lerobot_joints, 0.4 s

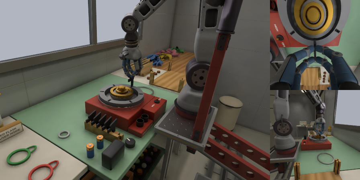R joints -17 0 136 -12 48 26, 613 56 171, -1 -17 -99, 100 -1 -1, 0, tips 18 -8 146, 18 8 146, -18 8 146, -18 -8 146. Torso joints 356. Base. Camera 182 788 486, 44 -79 -43, -85 -52 6
{"j1.pos": -17.3, "j2.pos": -0.2, "j3.pos": 135.9, "j4.pos": -12.2, "j5.pos": 48.2, "j6.pos": 26.2, "grip.pos": 0, "thumb_x.pos": 18.5, "thumb_y.pos": -8.1, "thumb_z.pos": 145.6, "index_x.pos": 18.4, "index_y.pos": 8.1, "index_z.pos": 145.8, "middle_x.pos": -18.4, "middle_y.pos": 8.4, "middle_z.pos": 146.0, "ring_x.pos": -18.4, "ring_y.pos": -7.8, "ring_z.pos": 146.1, "t1.pos": 356.4, "forward.pos": 0.0, "left.pos": 0.0, "turn_left.pos": 0.0}

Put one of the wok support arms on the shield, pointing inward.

{"j1.pos": -17.3, "j2.pos": 0.7, "j3.pos": 136.6, "j4.pos": -12.5, "j5.pos": 46.7, "j6.pos": 26.6, "grip.pos": 0, "thumb_x.pos": 18.6, "thumb_y.pos": 7.3, "thumb_z.pos": 137.6, "index_x.pos": 18.4, "index_y.pos": -13.9, "index_z.pos": 133.9, "middle_x.pos": -18.4, "middle_y.pos": -15.4, "middle_z.pos": 133.1, "ring_x.pos": -18.4, "ring_y.pos": 14.9, "ring_z.pos": 133.3, "t1.pos": 356.4, "forward.pos": 0.0, "left.pos": 0.2, "turn_left.pos": 0.0}
